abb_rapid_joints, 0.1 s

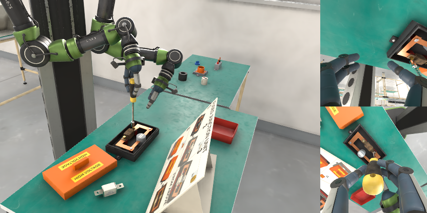R joints -70 10 101 -38 -95 -118, 298 187 231, 0 -1 -100, -100 2 0, 22, tips 0 -21 145, 12 16 146, -12 20 145. L joints 56 -20 107 40 -109 100, 216 311 102, -26 -31 -91, 78 -63 0, 60, tips 0 39 137, 12 -38 139, -12 -38 139. Torso joints 838. Base. Camera 1154 -188 685, -75 44 -49, 48 87 6
T_ROB_R: MoveAbsJ [-70.3,10.0,101.0,-37.9,-95.2,-117.5], vmax, fine, tool0;
T_ROB_R: g_MoveTo 22.0;
T_ROB_R: Set_thumb [0.0,-21.3,144.9];
T_ROB_R: Set_index [11.5,16.1,145.9];
T_ROB_R: Set_middle [-11.5,19.7,145.3];
T_ROB_L: MoveAbsJ [55.9,-20.0,106.8,40.2,-108.8,99.7], vmax, fine, tool0;
T_ROB_L: g_MoveTo 59.8;
T_ROB_L: Set_thumb [0.0,38.9,137.3];
T_ROB_L: Set_index [11.5,-38.0,138.5];
T_ROB_L: Set_middle [-11.5,-37.9,138.6];
Set_torso [837.8];
Set_base [0.0,0.0,0.0];

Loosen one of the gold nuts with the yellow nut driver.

T_ROB_R: MoveAbsJ [-71.0,15.0,93.5,-43.2,-110.3,-95.9], vmax, fine, tool0;
T_ROB_R: g_MoveTo 7.2;
T_ROB_R: Set_thumb [0.0,5.3,134.1];
T_ROB_R: Set_index [11.5,-4.9,136.5];
T_ROB_R: Set_middle [-11.5,-5.4,134.1];
T_ROB_L: g_MoveTo 59.5;
T_ROB_L: Set_index [11.5,-38.0,138.6];
T_ROB_L: Set_middle [-11.5,-38.0,138.6];
Set_base [-0.1,0.2,0.0];
